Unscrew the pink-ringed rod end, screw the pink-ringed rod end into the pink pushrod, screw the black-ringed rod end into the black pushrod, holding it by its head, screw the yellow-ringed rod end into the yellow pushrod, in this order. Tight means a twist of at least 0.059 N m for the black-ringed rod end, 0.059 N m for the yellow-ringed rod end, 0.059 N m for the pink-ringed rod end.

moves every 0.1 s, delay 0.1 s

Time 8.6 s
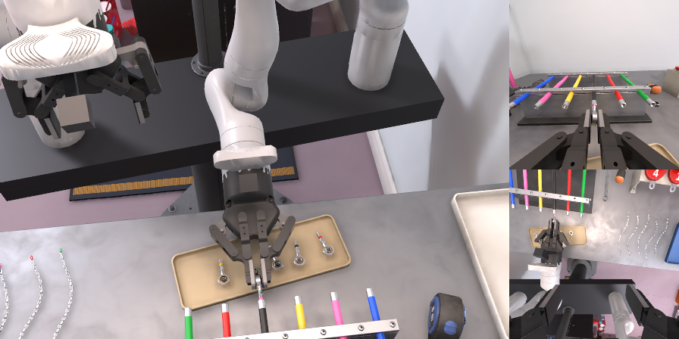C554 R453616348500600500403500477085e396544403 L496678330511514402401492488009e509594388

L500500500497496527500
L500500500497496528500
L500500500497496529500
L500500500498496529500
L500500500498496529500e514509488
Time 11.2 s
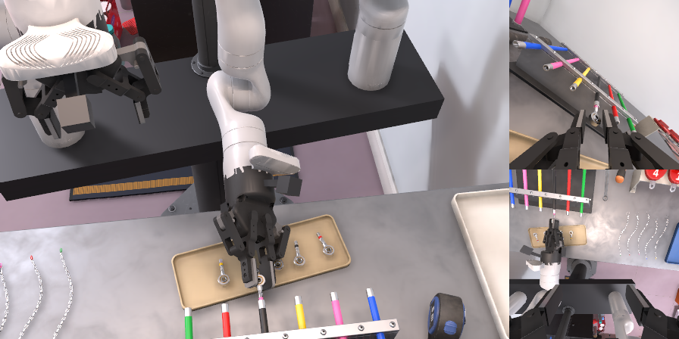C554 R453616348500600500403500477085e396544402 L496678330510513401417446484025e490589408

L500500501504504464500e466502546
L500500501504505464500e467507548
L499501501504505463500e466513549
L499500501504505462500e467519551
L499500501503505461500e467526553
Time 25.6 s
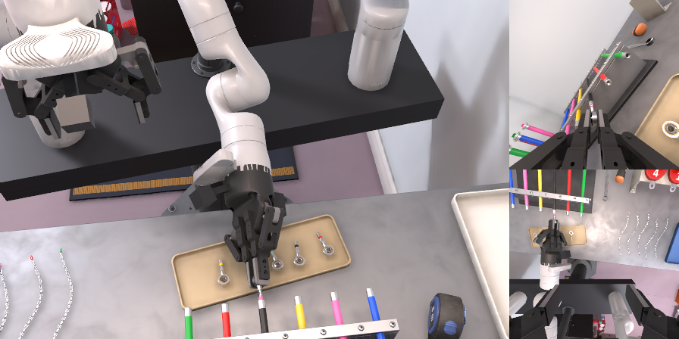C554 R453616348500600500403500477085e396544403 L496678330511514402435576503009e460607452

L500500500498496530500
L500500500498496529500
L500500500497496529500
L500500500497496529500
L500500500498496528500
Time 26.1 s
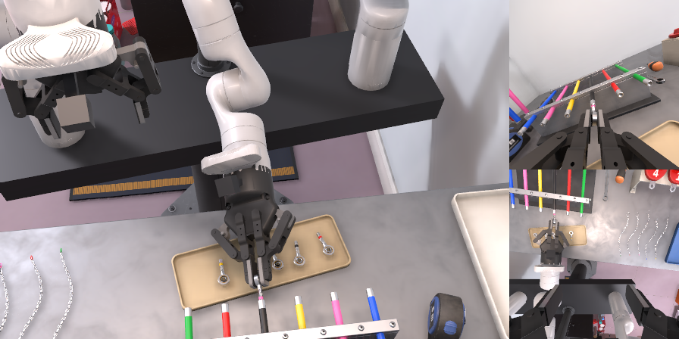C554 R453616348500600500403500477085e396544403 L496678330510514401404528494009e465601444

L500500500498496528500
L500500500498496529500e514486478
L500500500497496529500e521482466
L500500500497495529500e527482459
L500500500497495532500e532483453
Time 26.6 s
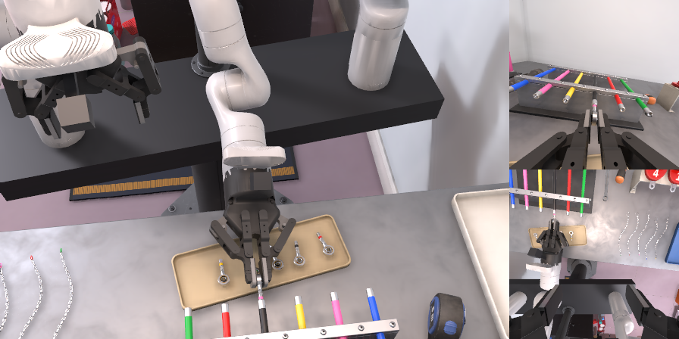C554 R453616348500600500403500477085e396544403 L496678330511513402405472486009e475592429

L500500500497495536500e537487449
L500501499497495538500e539492449
L500501499497495537500e539498450
L500501499497496535500e539504451
L500500499497496533500e533507461
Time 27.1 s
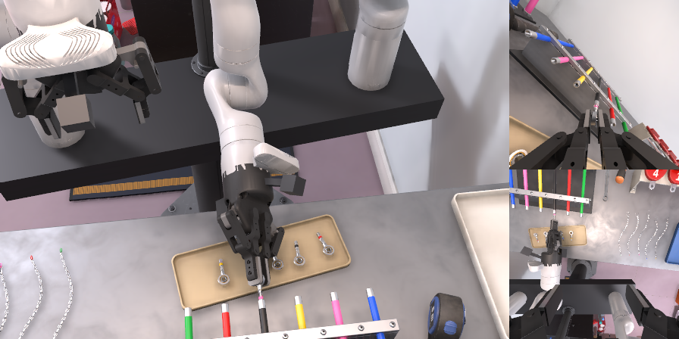C554 R453616348500600500403500477085e396544403 L496678331511514402447417483009e496589402

L500500499497496530500e521506476
L500500499497496528516
L500500499498497525500
L500500499498497521500
L500501499499498514500
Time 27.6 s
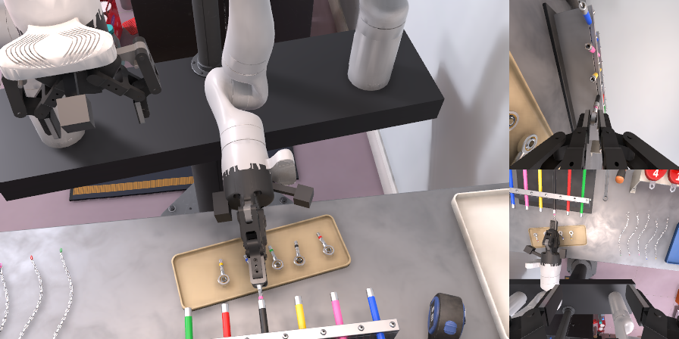C554 R453616348500600500403500477085e396544403 L496678330511513402497401486023e504592394

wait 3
L500500500
L500500500500500500500
hold
hold
L500500500501503484500e484494518
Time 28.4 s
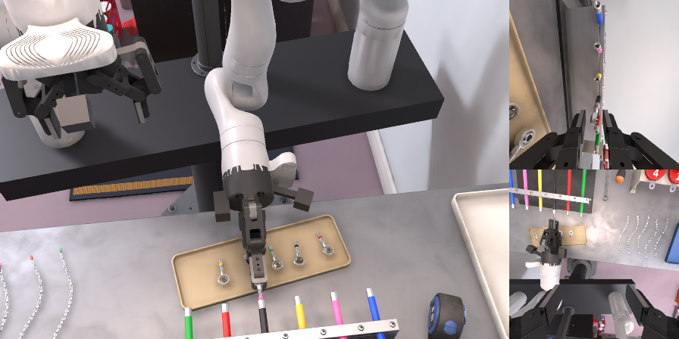C554 R453616348500600500403500477085e396544403 L496678330511514402502401486025e504592393

L500500500503505468500e467490537
L499500501503505463500e463491545
L500500501503504464500e464495546
L499499501504505464500e465499546
L500499501504505464500e467503547
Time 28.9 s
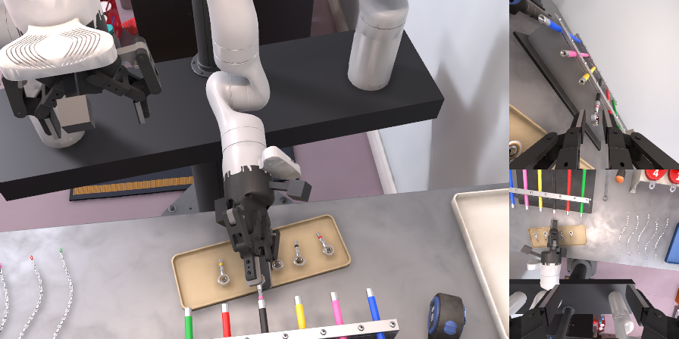C554 R453616348500600500403500477085e396544402 L496679330510514401440422483025e485589415

L500499501503504464500e467508547
L500500501503504464500e467514548
L499500501503505463500e468520551
L500500501504505463500e470525550
L500500501503504466500e473529548
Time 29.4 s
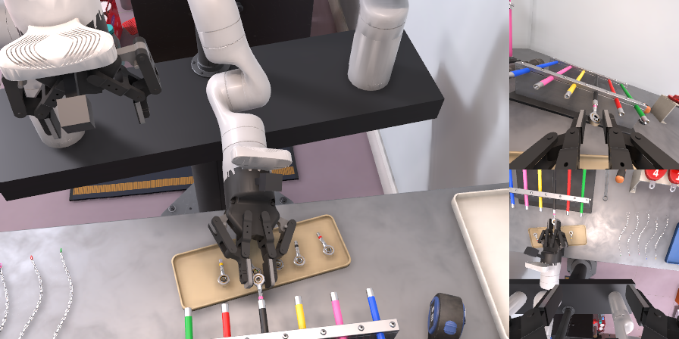C554 R453616348500600500403500477085e396544403 L496678330510514401403480487025e467598440

L500499501503504468500e479528539
L500499501503504469500e486522528
L500499501502504469500e490517520
L500500501502504468500e491517517
L500500500503504468500e492518517
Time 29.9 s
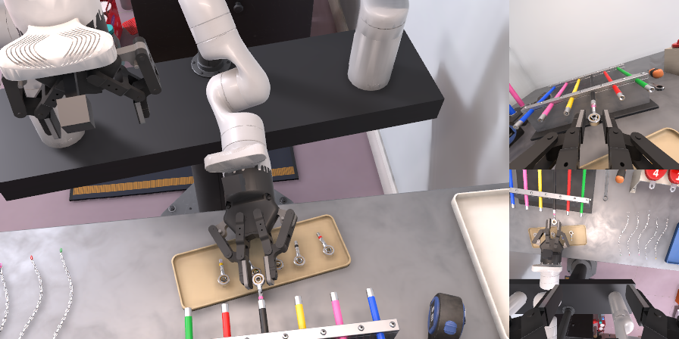C554 R453617348500600500403500477085e396544403 L496678330511514401409541496025e459610455

L500500500503505468500
L499500501503505468500
L500500501502504471500e496513511
L500500500502503475500e499505504
L501500499502503477500e499503502
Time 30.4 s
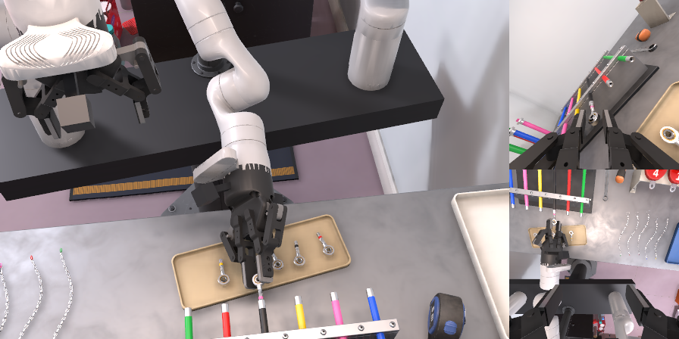C554 R453616348500600500403500477085e396544403 L497678330511514402446584506025e456618461

L499500500502503478484e500499500
L500500500502503478500e501497499
L500500500502503478500e500500500
L501500500502503477500e500500500
L500500500502503481500e501498499
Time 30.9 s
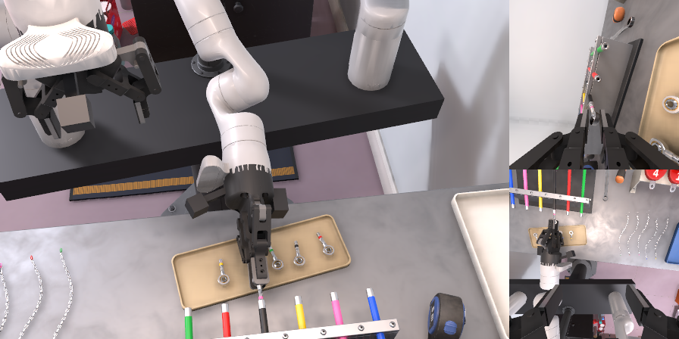C554 R453616348500600500403500477085e396544403 L496678330511514402487598512009e456618461

L499500500500501497497e501496498
L499500500499498514500e503492494
L499500500498497521500
L499500500498497523500
L499500500498497526500
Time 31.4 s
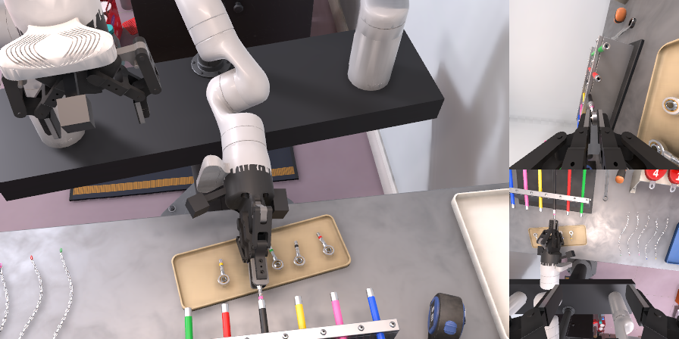C554 R453616348500600500403500477085e396544403 L496678330511514401467594509009e458613458

L499500500498496529500
L499500500498496531500
L499500500497496531500
L500499500497496530500
L500499500498496529500
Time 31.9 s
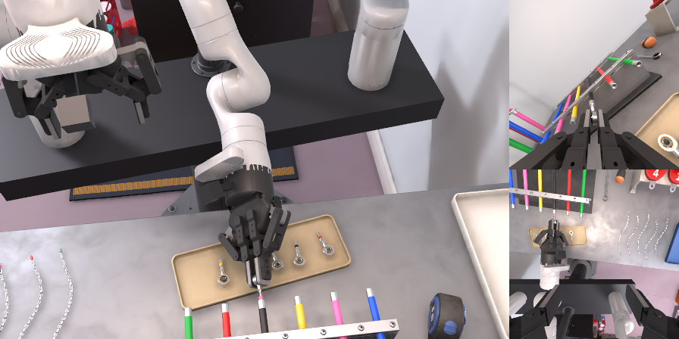C554 R453616348500600500403500477085e396544403 L496678330510514401420561500009e462605449

L500499500498496529500
L500499500497495529500
L500499500497495529500
L500500500497496530500e514484476
L500500500497496533500e525476459
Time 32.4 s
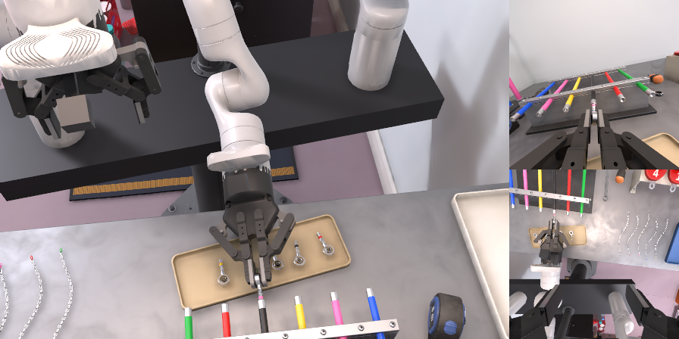C554 R453616348500600500403500477085e396544403 L496678330511514401401507490009e468598439

L500500500497495536500e533475449
L500500500497495537500e537480447
L500500500497495537500e537486449
L500500500497495535500e537492451
L500500500498495532500e535497456
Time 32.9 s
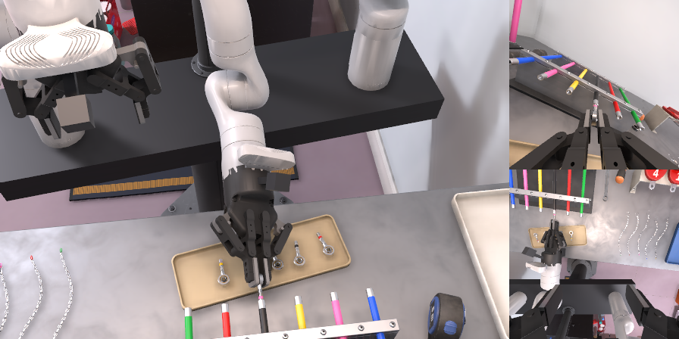C554 R453617348500600500403500477085e396544403 L496678330511513402421441483009e487589412

L500500500498496529500e533501461
L500500500497497528500e528505467
L500500500497497528500e519505478
L500500500498496527500e513502486
L500500500498496527500
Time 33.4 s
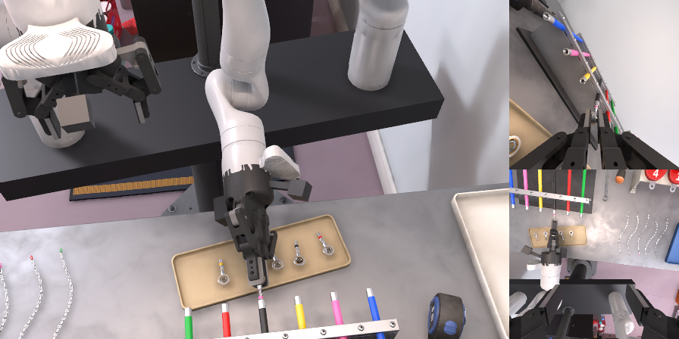C554 R453616348500600500403500477085e396544403 L496678330511514402466408483009e500591397

L500500500498496526516
L500500500498497523500
L500500500498498517500
L500500500500499508500
hold
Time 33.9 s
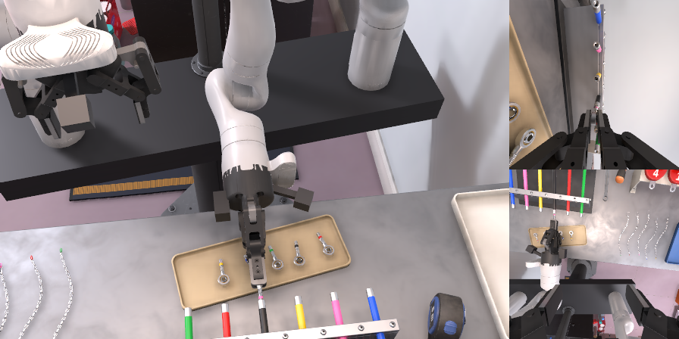C554 R453616348500600500403500477085e396544403 L496678330511514402502401486009e504592393

hold
hold
hold
hold
L500500500501502484500e483495518
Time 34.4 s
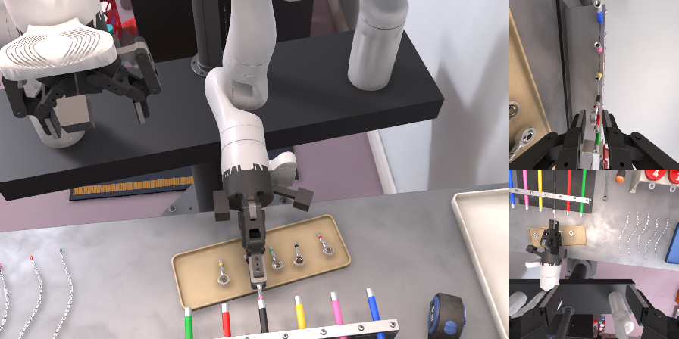C554 R453616348500600500403500477085e396544403 L496678330511514402502401486025e504592393

L500501500502504468500e466491537
L499500501503505463500e462492545
L501499501504505463500e465495546
L500499501504505464500e466498546
L500500501503504464500e466504546
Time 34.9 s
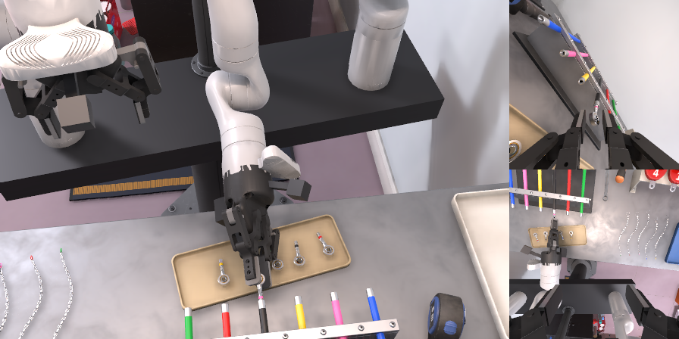C554 R453616348500600500403500477085e396544403 L496678330510514401440422483025e485589415

L500500501503505464500e467510547
L500500501504505463500e467514550
L501500501504505462500e467520552
L500500502503505463500e469527551
L500499501502504466500e477524540
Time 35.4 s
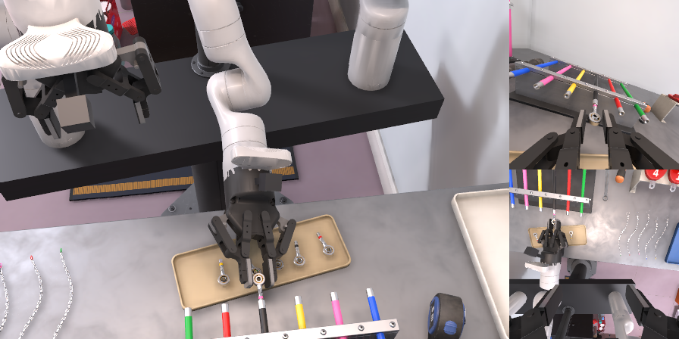C554 R453616348500600500403500477085e396544402 L496678330510514401403481487025e467599441

L499499501502504468500e486517526
L500500500503504469500e491512518
L500501501503504470500
L500500500502504470500
L500500500503504469500
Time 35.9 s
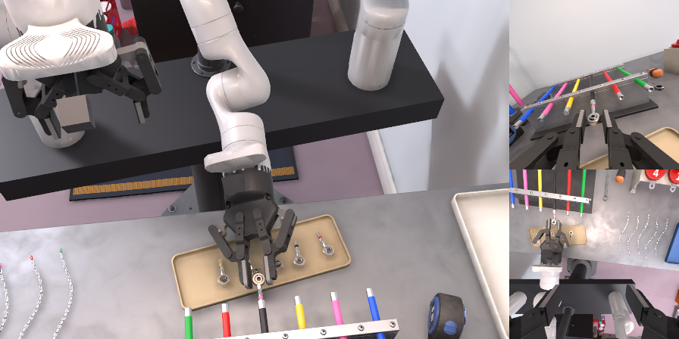C554 R453616348500600500403500477085e396544403 L496678330510514401408540496025e461607451

L500500500503504469500
L500500501503504469500
L500500501502504471500
L500499500502504475500e493519516
L500500500502503477500e496512510
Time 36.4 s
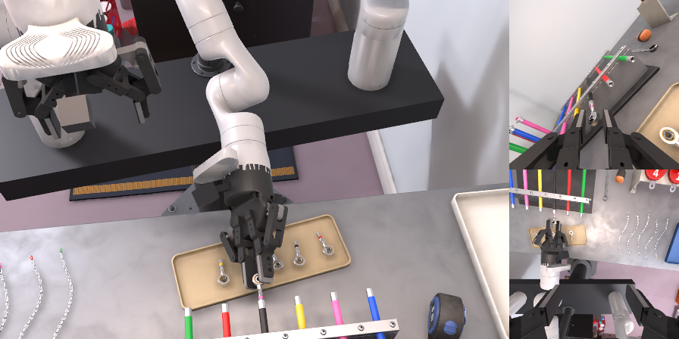C554 R453616348500600500403500477085e396544403 L496678330510514402444583506025e457616460

L500500500502503478484e498505504
L500500500502503478500e499503502
L501500500502503478500e500498499
L500500500502503478500e501495497
L500500500502503479500e501498499
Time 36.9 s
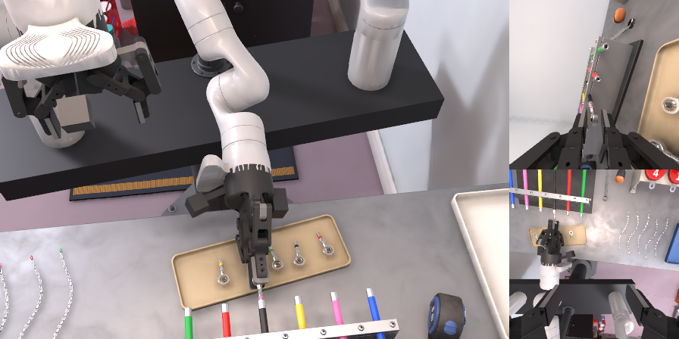C554 R453616348500600500403500477085e396544403 L496678330511514402485598512009e456617461

L499500500500501497500e504489492
L499500500498498519500
L499500500498496531500
L499500500498495533500
L499500500497495531500
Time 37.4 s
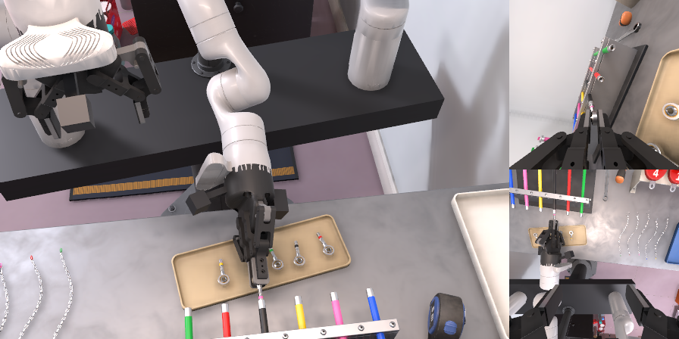C554 R453616348500600500403500477085e396544403 L496678331511514402456589508009e460609454

L499500500497496531500
L500500500497496531500
L500500500497496530500
L500499500498496529500
L500499500498496529500
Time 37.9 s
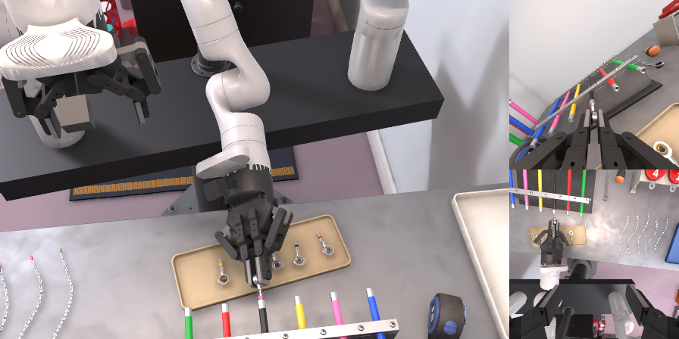C554 R453616348500600500403500477085e396544403 L496678331510514402413550498009e464601445

L500499500497496528500
L500499500497496528500
L500499500498496529500
L500499500498496529500
L500500500497496528500e512490480
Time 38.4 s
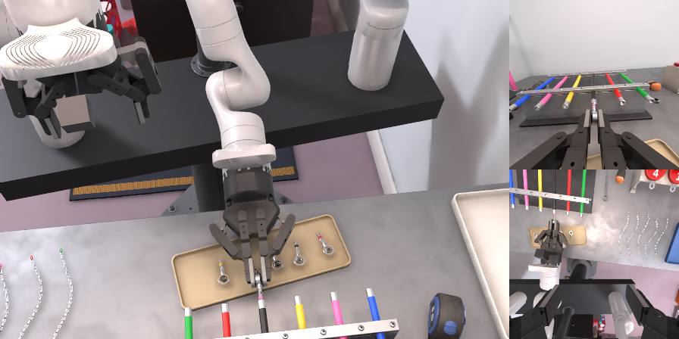C554 R453616348500600500403500477085e396544403 L496678331510514402401496489009e469596438

L500500500497495529500e520486467
L500500500497495532500e529483456
L500500500497495534500e534485451
L500500500497495536500e537490450
L500501499497495537500e538495450
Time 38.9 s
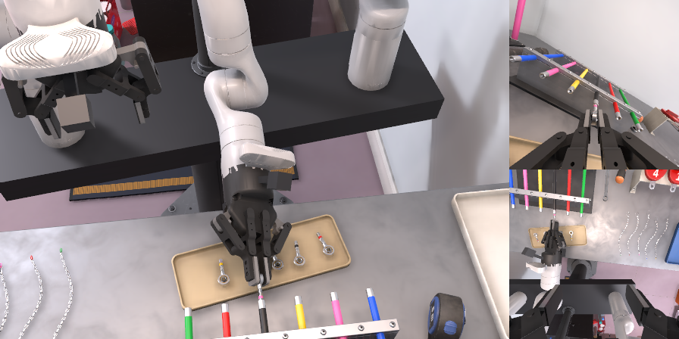C554 R453616348500600500403500477085e396544403 L496678331511514402424437483009e485589415

L500501499497496536500e539501450
L500501499497496533500e537506454
L500500499497496530500e532509462
L500500499498496528500e523507475
L500500499498497526516
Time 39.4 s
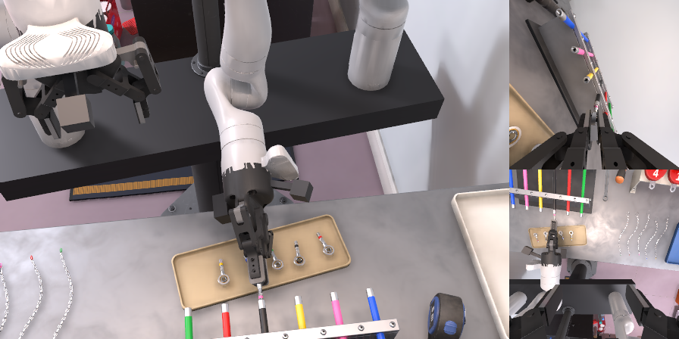C554 R453616348500600500403500477085e396544403 L496678331511514402478404484009e503591394

L500500499498497522500
L500500498498498515500
L500500498499499507500
hold
hold
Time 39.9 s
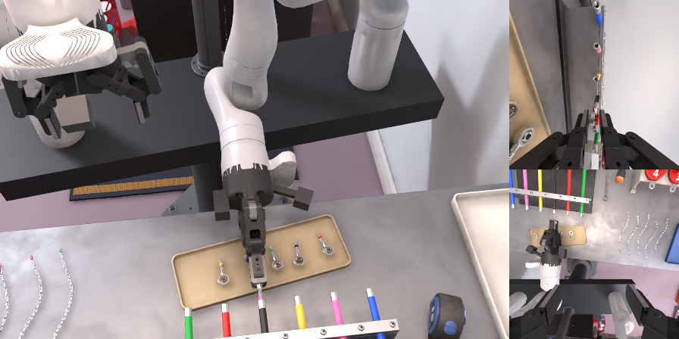C554 R453616348500600500403500477085e396544403 L496678330511514402502401487025e506593391

hold
hold
hold
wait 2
L500501501502502484500e484493518
L500501501503505468500e467488537
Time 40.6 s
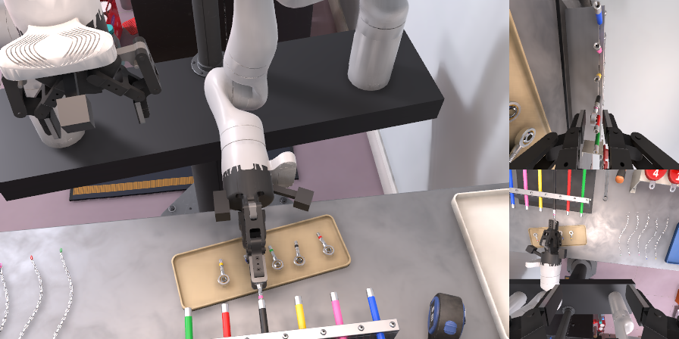C554 R453617348500600500403500477085e396544403 L497679330511514402491402485025e502592394

L498499501503506464500e463489544
L500499500503505464500e464493545
L499498501503505464500e465497546
L500499501503504464500e466502546
L500500501504504464500e467507547
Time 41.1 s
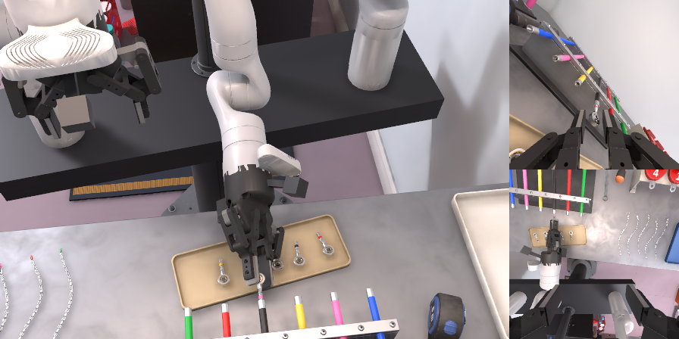C554 R453616348500600500403500477085e396544402 L497678330510513401429431483025e482590418

L499500501504505464500e468511549
L499499501503505463500e468517550
L500500501503505463500e469524550
L499500501503504466500e472527548
L500499501503504468500e479525539
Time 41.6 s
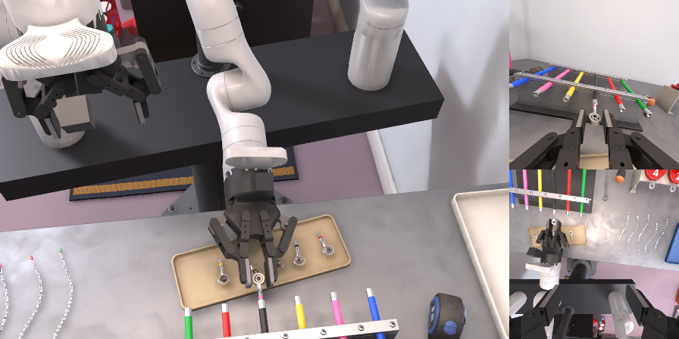C554 R453616348500600500403500477085e396544403 L497679330511514402401493488025e465600443

L499499501503504469500e486519528
L500500501502504469500
L499500501502504470500
L500500501503504469500
L500500500503505468500
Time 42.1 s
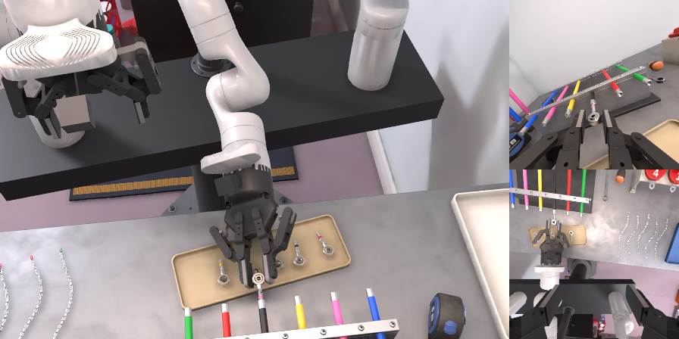C554 R453617348500600500403500477085e396544403 L496678331511514402414551498025e459610455

L500500500503505468500
L500500500503504471500
L499500500502503475500
L499500500502503477500e497508506
L500500500502503478484e501498499
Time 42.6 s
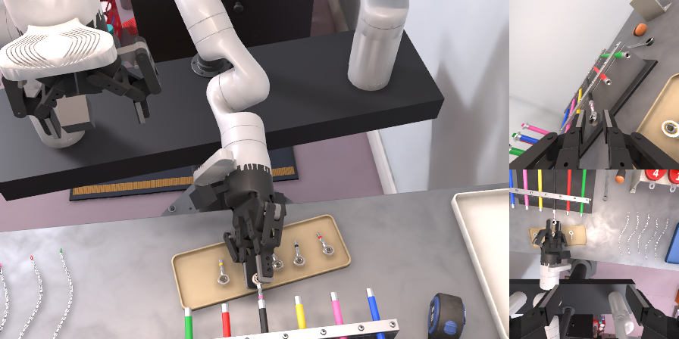C554 R453616348500600500403500477085e396544403 L496678331510514402453588507025e456617461

L501499500502503478500e500499499
L500500500502503478500e500501500
L500500500502503477500e501498498
L500500500502503480500e500499499
L500500500500500499500e502494495
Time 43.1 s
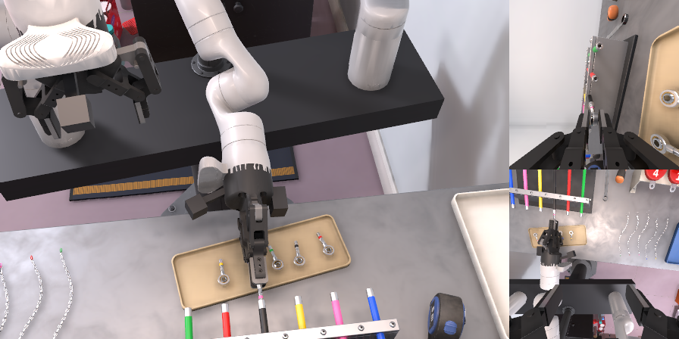C554 R453616348500600500403500477085e396544403 L496678331510514402493599513009e456617461

L500500500498497521497e505485488
L500500500497496532500e507481484
L500500500497496533500
L500500500498496531500
L500500500498496530500
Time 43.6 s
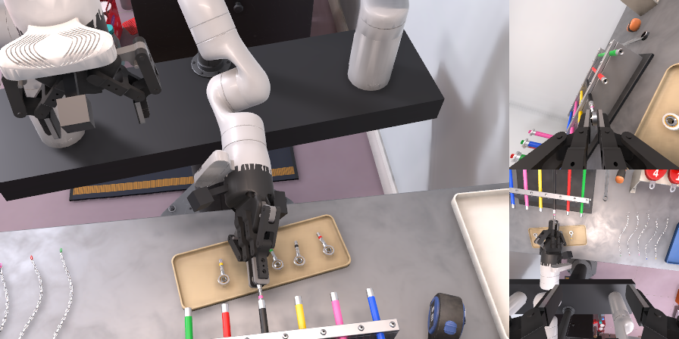C554 R453616348500600500403500477085e396544403 L496678331510514401444583506009e460608453

L500500500497495530500
L500500500497495530500
L500500500498496530500
L500500500498496529500
L500500500497496529500
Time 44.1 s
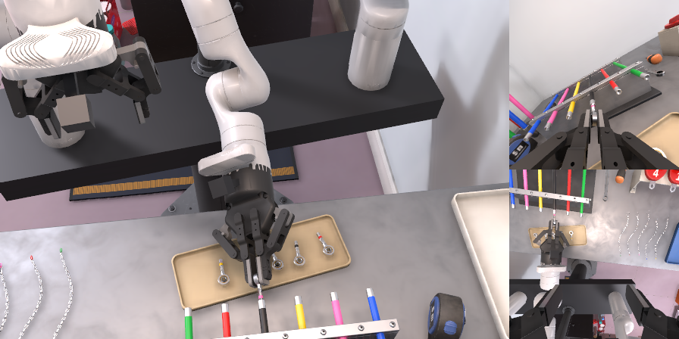C554 R453616348500600500403500477085e396544403 L496678331511514402408538496009e465601445

L500500500497496528500
L500500500498496528500
L500500500498496528500
L500500500497496528500
L500500500497496528500
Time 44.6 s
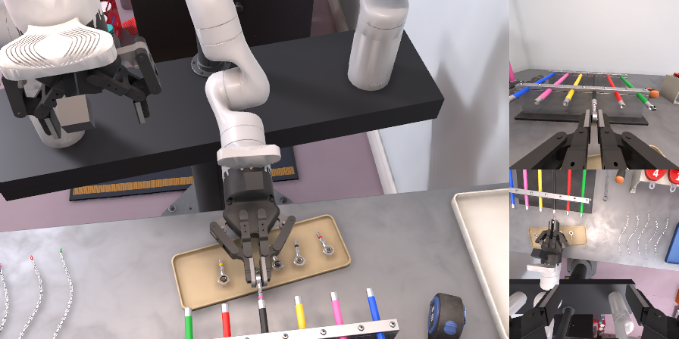C554 R453616348500600500403500477085e396544403 L496678331511513401402484487009e469596437

L500500500498496531500e519485471
L500500500497495536500e531480453
L500500500497495537500e536484448
L500500500497495537500e537489449
L500500500497495537500e539495449
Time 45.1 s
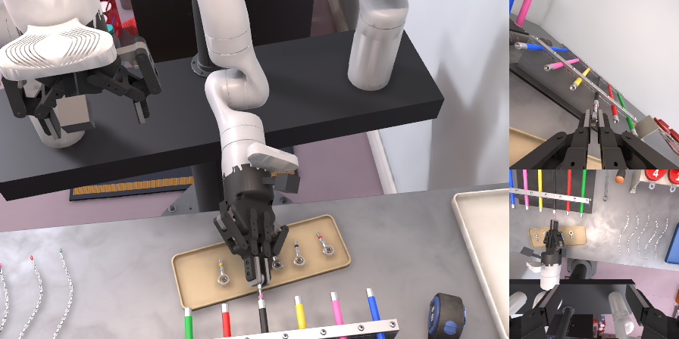C554 R453617348500600500403500477085e396544403 L496678331511513402435426483009e485589415

L500500500497495537500e540501449
L500500500497495537500e542507450
L500500500497495534516e536510459
L500500500498496527500e522508476
L500500500499498517500
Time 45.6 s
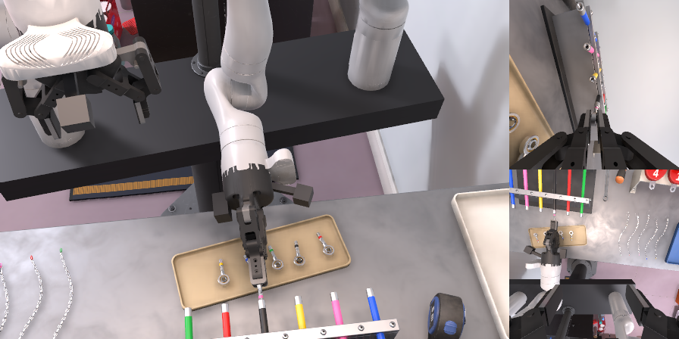C554 R453616348500600500403500477085e396544403 L496678331511514402495401486009e504592393

L500500500499500507500
hold
hold
hold
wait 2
L500500500502502484500e484493519
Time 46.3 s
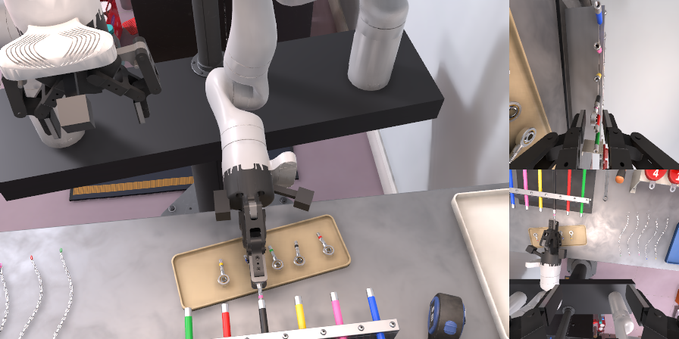C554 R453616348500600500403500477085e396544403 L496678331511514401502401487025e504593392

L500500500503504468500e467488538
L498499501503505464500e463490545
L500500501504505464500e464494545
L500498501503505464500e466498546
L501499501503504464500e467503546
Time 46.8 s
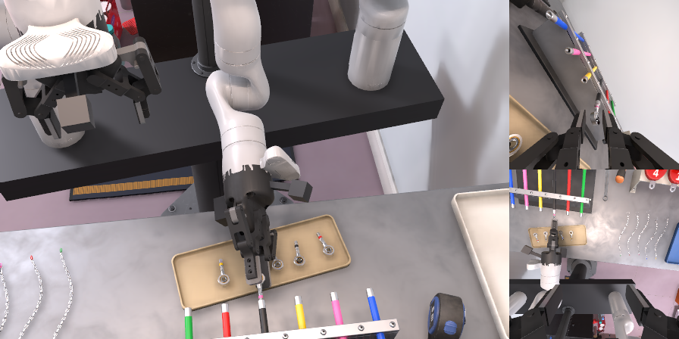C554 R453616348500600500403500477085e396544403 L496678331510514401446418483025e485589414

L500500501504504464500e467508547
L499499501503505464500e467513549
L500499501503505463500e468519550
L500500501503504463500e469524550
L500499501503504466500e473528548
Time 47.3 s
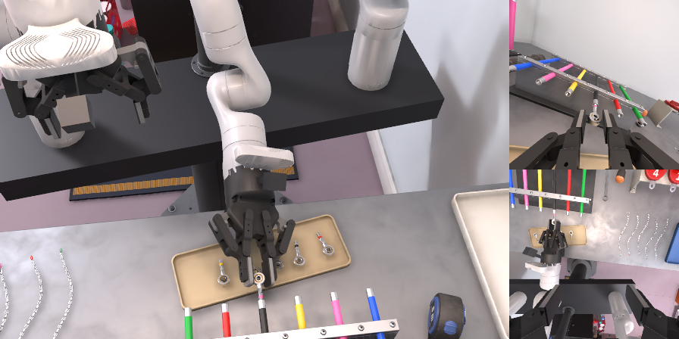C554 R453616348500600500403500477085e396544402 L496678330510513401405473487025e468598439

L500499501503504468500e479526540
L500499501503504469500e486520527
L499500501503504469500
L500500500503504469500
L500500500502505469500
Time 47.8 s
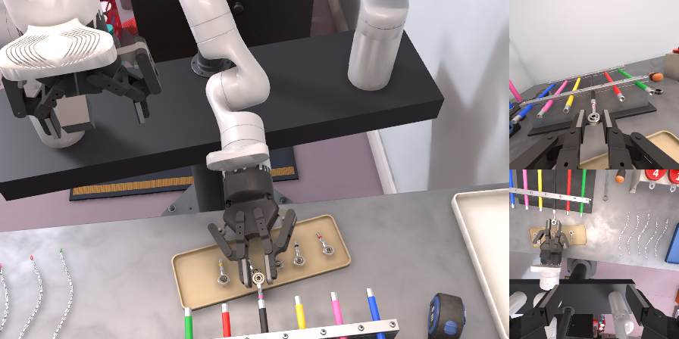C554 R453617348500600500403500477085e396544403 L496678331511514402406534495025e460609454

L500500500503505468500
L500500501503504468500
L500500500502504471500e495514512
L500501500502504475500e497509506
L501499500502503477500e499502502
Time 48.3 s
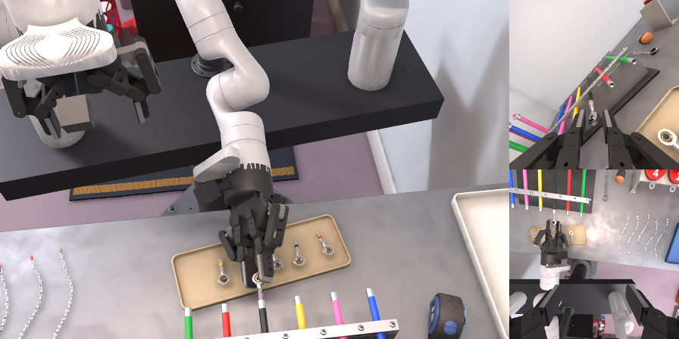C554 R453616348500600500403500477085e396544403 L496678331510514401441580505025e456617461

L499500501502503477484e501497499
L500500500502503478500
L500500499502503478500e500501500
L500500500502503478500e501496497
L500500500502503480500e501498499
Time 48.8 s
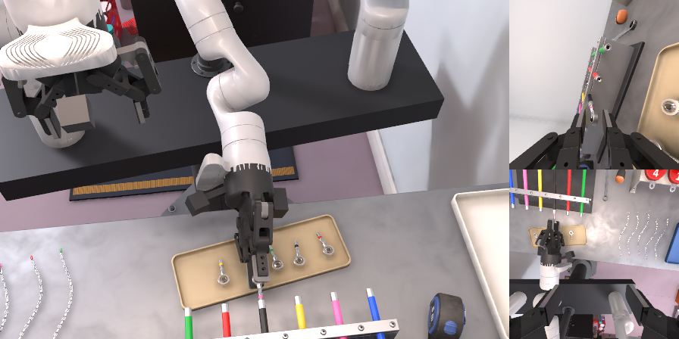C554 R453616348500600500403500477085e396544403 L496678331510514401482598512025e457616461

L500500500500500499500e502494495
L500500500498497521500e505486488
L500500500497496531500
L500500500497495533500
L500500500498495532500
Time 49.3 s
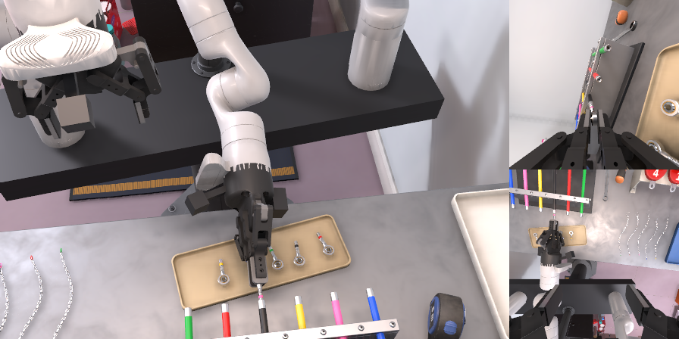C554 R453616348500600500403500477085e396544403 L496678331510514401460591508009e459609455

L500500500497496531500
L500500500497496530500
L500500500498496529500
L500500500498496529500
L500500500497496529500
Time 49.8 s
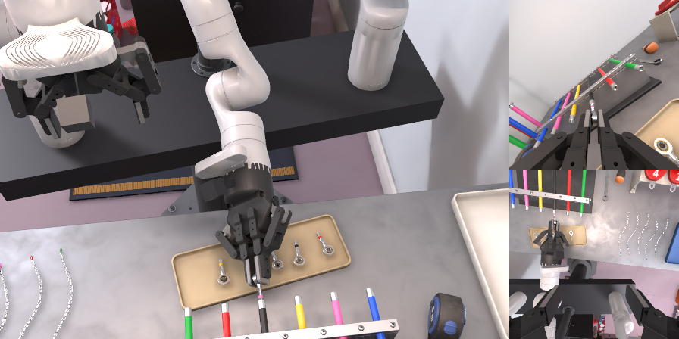C554 R453616348500600500403500477085e396544403 L496678331510514402416554499009e464602446

L500500500497496529500
L500501500498496529500e515484473
L500501500498495530500e525477459
L500501500497495534500e531478451
L500501500497495537500e535482447
